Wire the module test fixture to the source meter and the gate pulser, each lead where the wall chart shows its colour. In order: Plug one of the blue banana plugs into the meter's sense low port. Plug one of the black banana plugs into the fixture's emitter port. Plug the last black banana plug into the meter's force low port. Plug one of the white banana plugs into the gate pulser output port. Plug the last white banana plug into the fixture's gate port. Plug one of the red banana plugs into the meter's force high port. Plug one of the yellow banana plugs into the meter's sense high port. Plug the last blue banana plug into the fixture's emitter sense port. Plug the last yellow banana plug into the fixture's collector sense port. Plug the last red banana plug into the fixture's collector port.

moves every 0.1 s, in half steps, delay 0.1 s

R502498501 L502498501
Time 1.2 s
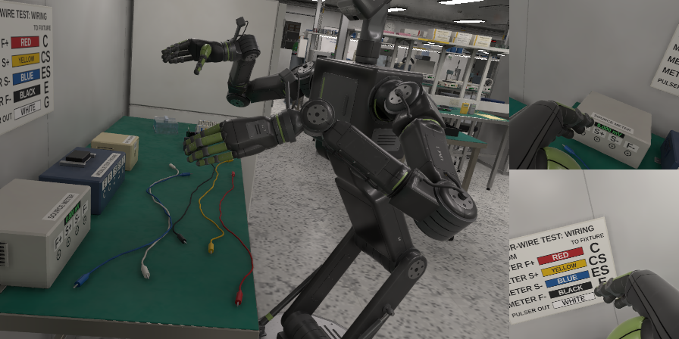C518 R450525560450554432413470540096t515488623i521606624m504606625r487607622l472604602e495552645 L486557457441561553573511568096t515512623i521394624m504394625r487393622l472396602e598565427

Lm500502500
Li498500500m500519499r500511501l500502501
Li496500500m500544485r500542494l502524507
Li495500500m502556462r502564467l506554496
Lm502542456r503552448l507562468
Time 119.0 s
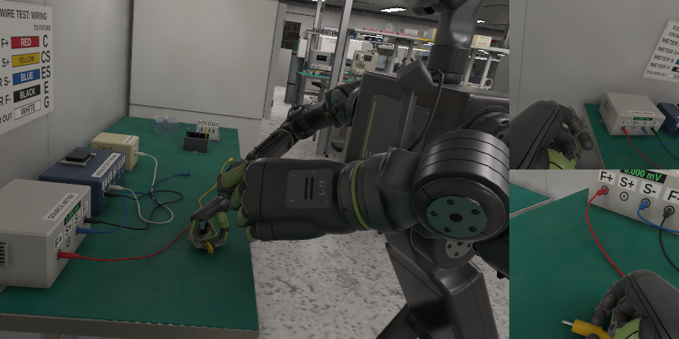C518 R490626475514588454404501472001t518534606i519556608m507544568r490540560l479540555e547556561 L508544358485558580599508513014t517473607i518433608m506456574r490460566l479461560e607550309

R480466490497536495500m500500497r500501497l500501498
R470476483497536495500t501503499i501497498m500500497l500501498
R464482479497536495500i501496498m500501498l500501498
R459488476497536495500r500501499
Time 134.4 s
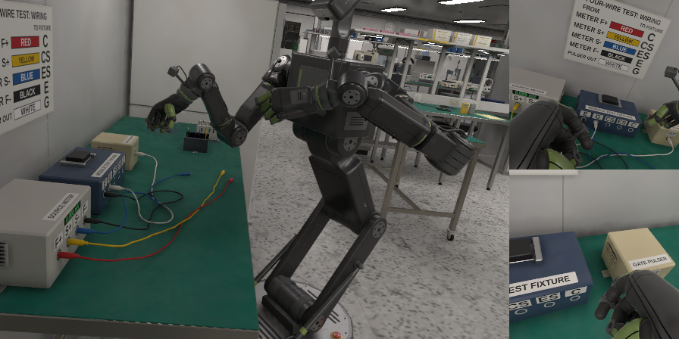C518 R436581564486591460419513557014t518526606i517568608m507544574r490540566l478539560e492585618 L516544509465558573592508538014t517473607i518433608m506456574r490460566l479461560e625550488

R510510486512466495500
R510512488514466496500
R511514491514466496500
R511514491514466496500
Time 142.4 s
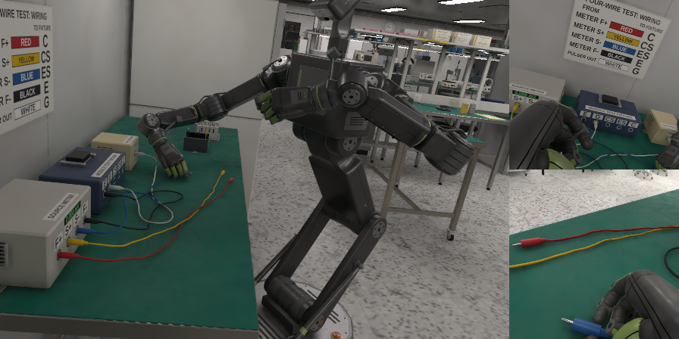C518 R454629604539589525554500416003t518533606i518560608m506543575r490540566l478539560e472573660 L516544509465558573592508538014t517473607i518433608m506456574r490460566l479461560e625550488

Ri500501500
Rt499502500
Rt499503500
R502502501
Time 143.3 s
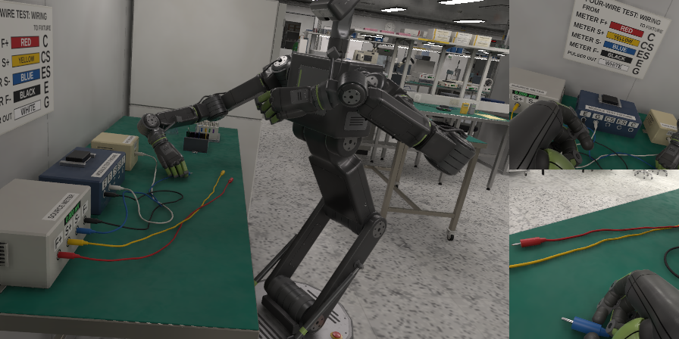C518 R454629604539589525554500416001t519536606i518559607m506543573r490540565l479539559e472573660 L516544509465558573592508538014t517473607i518433608m506456574r490460566l479461560e625550488

Rm500500497r500500497
Rm500500497l500500498
Rt500508496m500500497r500500497l500500498
Rm500500497r500500497l500500498
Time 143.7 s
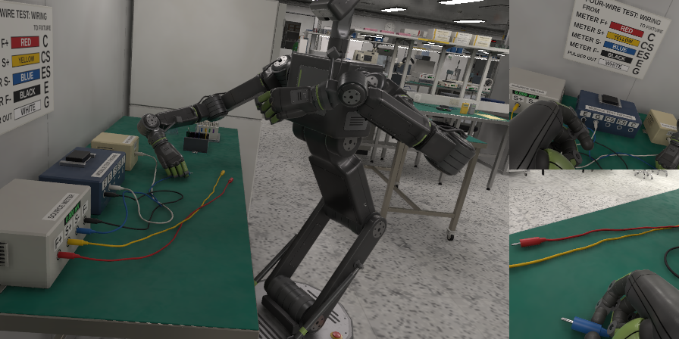C518 R454629604539589525554500416000t519536605i519558607m506543569r490540561l479540556e472573660 L516544509465558573592508538014t517473607i518433608m506456574r490460566l479461560e625550488

hold
Rm500500497r500501497l500501498
R504498501500498500500
R504484501499488504500m500500497l500501498
R504468499495476509500t500507497i501493497m500501498r499501499l500501498
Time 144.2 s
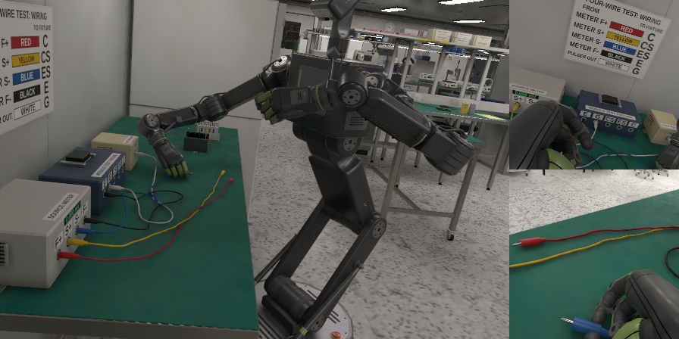C518 R454629604539589526554500416000t519536605i519558607m506544565r491541558l479541553e472573660 L516544509465558573592508538014t517473607i518433608m506456574r490460566l479461560e625550488

R502460494494470513500t500504498i500496498m500501498r499501499
R499464489496466515500t500503499m500501499
R497472480496466515500r500501499
R497478474494466513500r500501500
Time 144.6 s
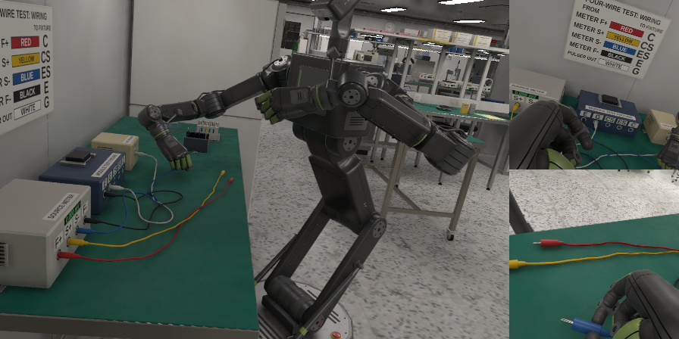C518 R454622602522593530573504432001t518536606i518558607m506545563r490542556l478542551e470570659 L516544509465558573592508538014t517473607i518433608m506456574r490460566l479461560e625550488

R496484472496466513500m500500501
R494488471496464515500
R492488469496464515500
R492490469494466513500
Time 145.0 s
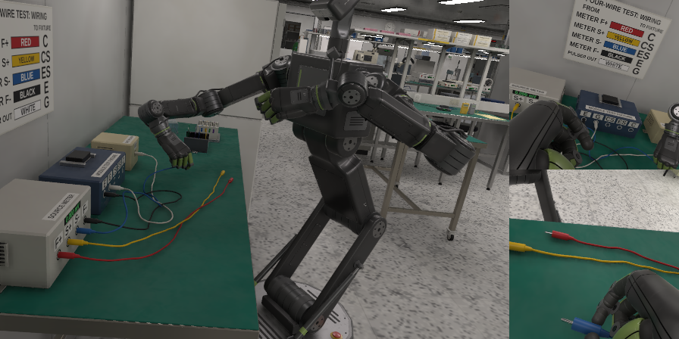C518 R451619596504595530588511453001t518535606i518558607m506545564r490543556l478542551e468567651 L516544509465558573592508538014t517473607i518433608m506456574r490460566l479461560e625550488

R492492469494466513500
R492492469496466515500e494480465
R492490469496466515500
R492490471494466515500
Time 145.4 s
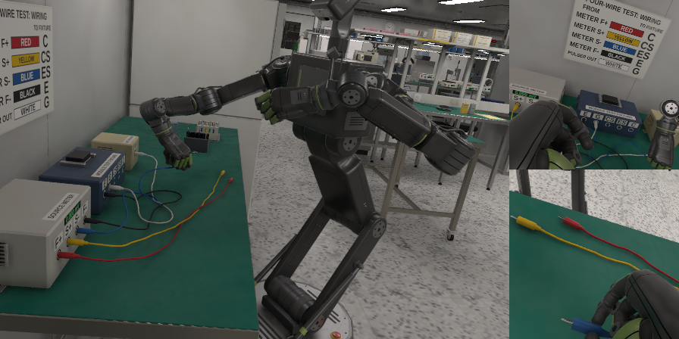C518 R449617588487596526595519477001t518535606i518558607m506545564r490543556l478542551e466564642 L516544509465558573592508538014t517473607i518433608m506456574r490460566l479461560e625550488

R494492471494466515500
R492492471494466515500
R492490471496466515500
R492490471496466515500
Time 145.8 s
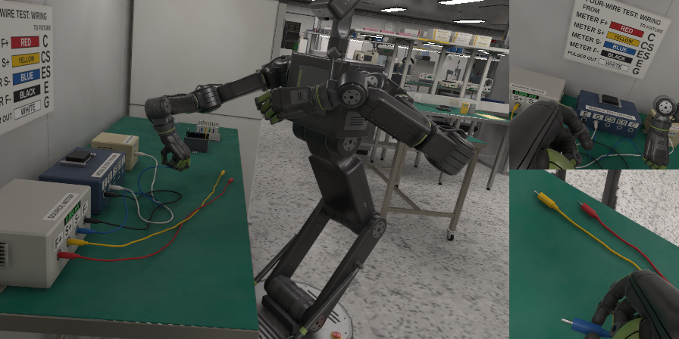C518 R446616581471594516596529501001t518535606i518558607m506545564r490543556l478542551e466561636 L516544509465558573592508538014t517473607i518433608m506456574r490460566l479461560e625549488

R492492471494466515500
R491492472494466515500
R491492472496466513500
R489492472496466513500
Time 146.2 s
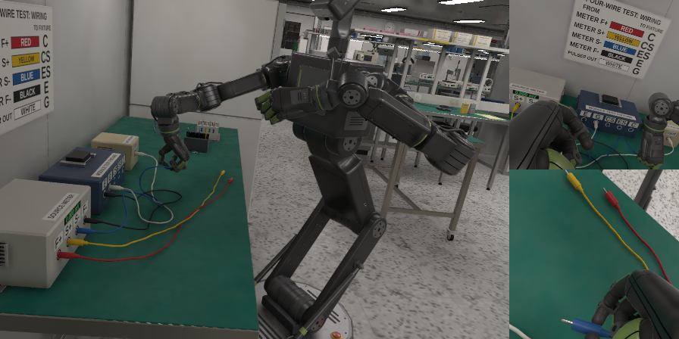C518 R444614574460591505590538522001t518535606i518558607m506545564r490543556l478542551e466559631 L516544509465558573592508538014t517473607i518433608m506456574r490460566l479461560e625549488

R489492472494466515500
R491492472494466515500
R489492472494466515500
R489492472496464515500
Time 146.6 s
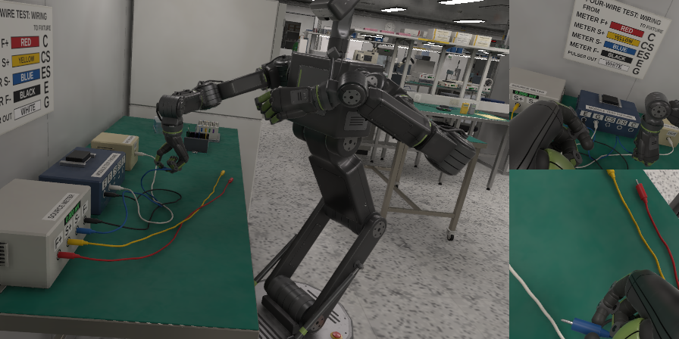C518 R441613566450586488574550545001t518535606i518558607m506545564r490543556l478542551e466557628 L516544509465558573592508538014t517473607i518433608m506456574r490460566l479461560e625549488

R489492474496466515500
R489492474494466515500
R486496477494466513500t500504498i501497499
R481498480494466513500
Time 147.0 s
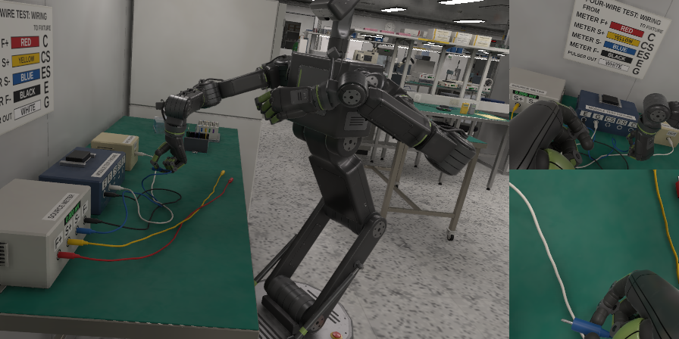C518 R438611559446579471554559560001t518535606i518558607m506545564r490543556l478542551e466555627 L516544509465558573592508538014t517473607i518433608m506456574r490460566l479461560e625549488

R480500482494466515500
R477504485496466515500
R473508492496466515500
R470512495494466515500
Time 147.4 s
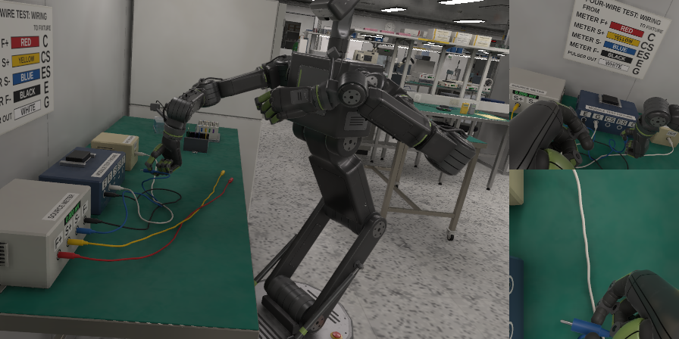C518 R433612554448573455531565569001t518536606i519559608m506545564r490543556l478542551e465555628 L516544509465558573592508538014t517473607i518433608m506456574r490460566l479461560e625549488

R468516501494466515500
R466516503494468513500
R468516503497472512500
R476514503497476510500
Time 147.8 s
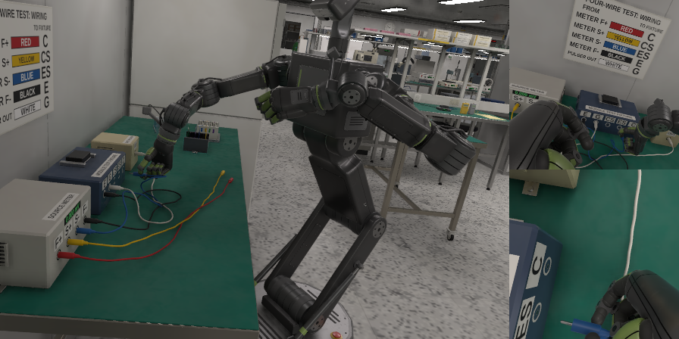C518 R426615553455566440506570571001t518536606i519559608m506545564r490543556l478542551e464555633 L516544509465558573592508538014t517473607i518433608m506456574r490460566l479461560e625549488

R487506502496486507500
R497500503
R501498502500500500500
hold
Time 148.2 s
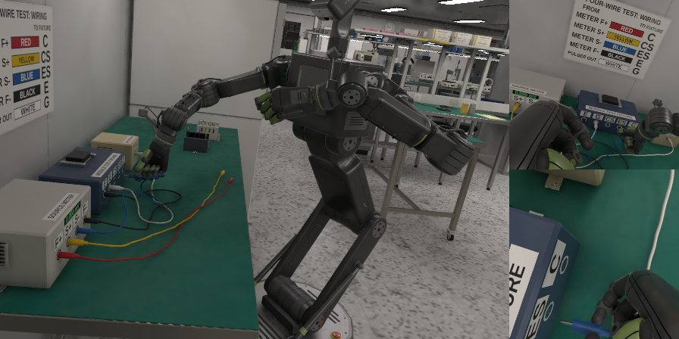C518 R423617552458563435497571570001t518536606i519559608m506545564r490543556l478542551e464556636 L516544509465558573592508538014t517473607i518433608m506456574r490460566l479461560e625549488

hold
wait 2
R499496504
hold
hold
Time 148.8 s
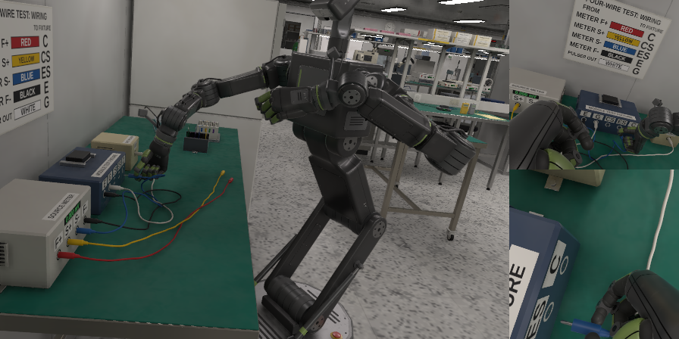C518 R423617553458563435497571571001t518536606i519559608m506545564r490543556l478542551e464556635 L516544509465558573592508538014t517473607i518433608m506456574r490460566l479461560e625549488

hold
R498500501501504498500
R493500502501510498500
R493500502499512498500
R493500502499510498500
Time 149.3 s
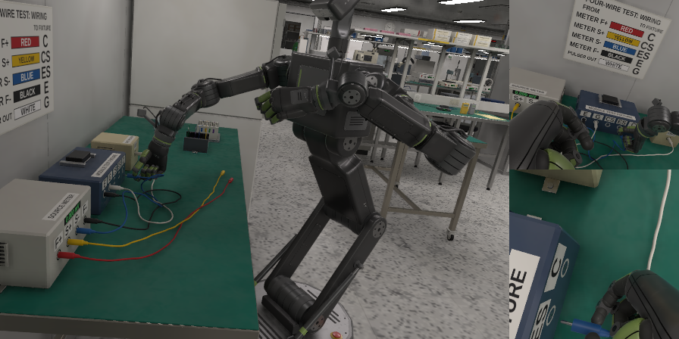C518 R422617553455564437501571571001t518536606i519559608m506545564r490543556l478542551e464556634 L516544509465558573592508538014t517473607i518433608m506456574r490460566l479461560e625549488

R489500503501506498500
R485498502
R485498502
R487498500
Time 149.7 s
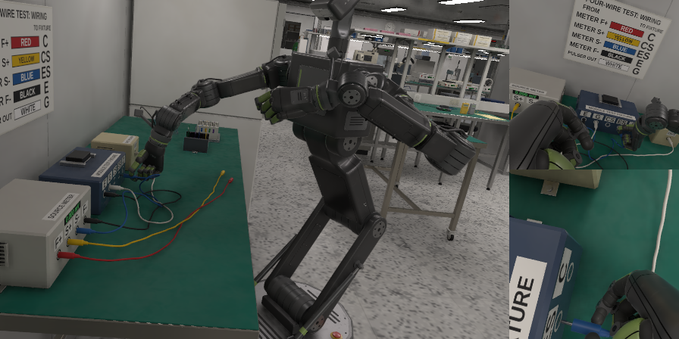C518 R419617553454565439505570571001t518536606i519559608m506545564r490543556l478542551e464556632 L516544509465558573592508538014t517473607i518433608m506456574r490460566l479461560e625549488

R493496502
R498496501
hold
Rt500505498i500495497
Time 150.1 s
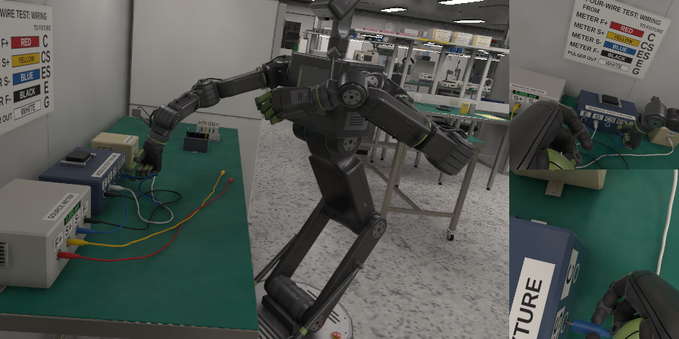C518 R418617552454565439505570571001t518536606i519559608m506545564r490543556l478542551e464556631 L516544509465558573592508538014t517473607i518433608m506456574r490460566l479461560e625549488

Rt501507497i501493496
R497498503t501512494i502489494l500500501
R497498503t501510495i502491495m500500499
R493498502t501510495i502490495l501500500
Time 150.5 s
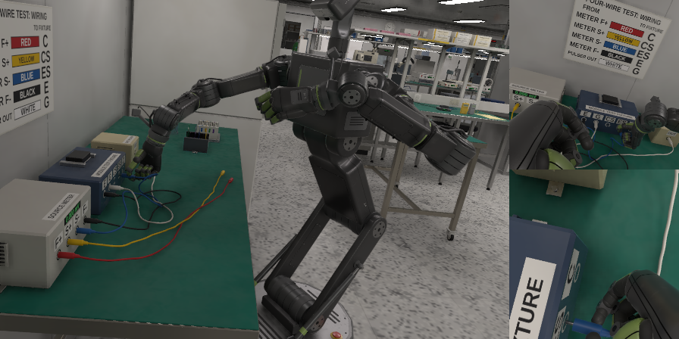C518 R418617552454564439505570571000t518536606i519558607m506545564r490543557l478542551e464556631 L516544509465558573592508538014t517473607i518433608m506456574r490460566l479461560e625549488

R491496502t502512494i502488494r500500499l500500499
R487496500t502514492i502487492
R485494502t502516491i502485491
R483492501t503517489i502483489
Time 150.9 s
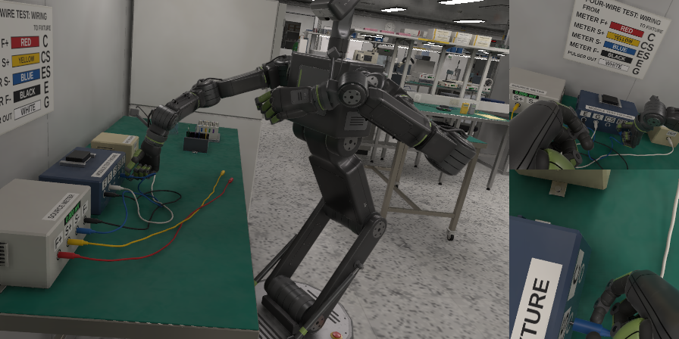C518 R417617552454565439505570571000t517537606i520559608m506545563r490543556l478542551e465555630 L516544509465558573592508538014t517473607i518433608m506456574r490460566l479461560e625549488

R481492501t503517490e498488491
R485494502
R487494502
hold
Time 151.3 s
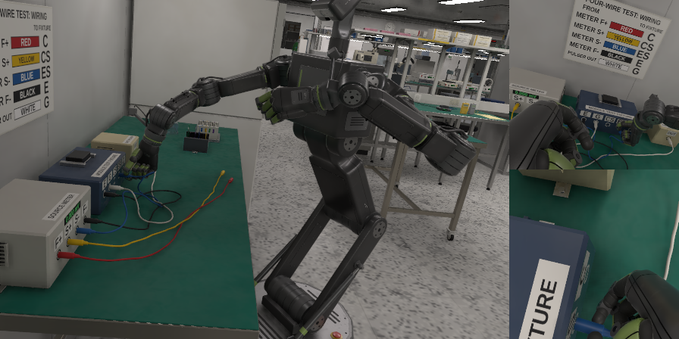C518 R415617552454565439505570571000t516537605i518559607m506545563r490543556l478542551e464554630 L517544509465558573592508538014t517473607i518433608m506456574r490460566l479461560e625550488

hold
R487494502
R485494502e498488493
R495496503e496488499
R503500505
